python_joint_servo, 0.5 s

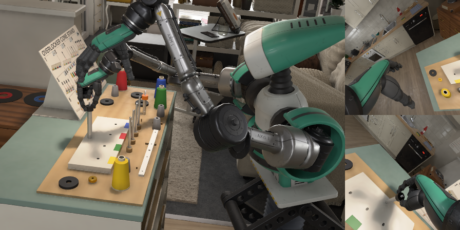R joints 87 44 -53 91 56 -88 37, 636 -223 1012, 0 1 -100, 100 -2 0, 3, tips 4 33 124, 27 58 126, 7 45 69, -10 41 62, -22 40 56. L joints 117 18 -47 68 55 -113 35, 585 121 1251, 0 0 -100, -100 0 0, 96, tips 15 12 123, 21 -106 124, 4 -106 125, -13 -107 122, -28 -104 102. Torso joints 186. Base. Camera 602 1126 1627, -17 -89 -43, -99 15 8
right.servo_j([1.526, 0.771, -0.918, 1.593, 0.969, -1.540, 0.649])
right.gripper.move(0.003)
right.move_thumb(0.004, 0.033, 0.124)
right.move_index(0.027, 0.058, 0.126)
right.move_middle(0.007, 0.045, 0.069)
right.move_ring(-0.010, 0.041, 0.062)
right.move_little(-0.022, 0.040, 0.056)
left.servo_j([2.045, 0.318, -0.812, 1.192, 0.962, -1.973, 0.609])
left.gripper.move(0.096)
left.move_thumb(0.015, 0.012, 0.123)
left.move_index(0.021, -0.106, 0.124)
left.move_middle(0.004, -0.106, 0.125)
left.move_ring(-0.013, -0.107, 0.122)
left.move_little(-0.028, -0.104, 0.102)
torso.move(0.186)
base.move(0.000, 0.000, 0.000)

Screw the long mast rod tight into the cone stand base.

right.servo_j([1.526, 0.771, -0.918, 1.595, 0.970, -1.541, 0.650])
right.gripper.move(0.000)
right.move_thumb(0.019, 0.047, 0.119)
right.move_index(0.019, 0.043, 0.119)
right.move_little(-0.021, 0.040, 0.056)
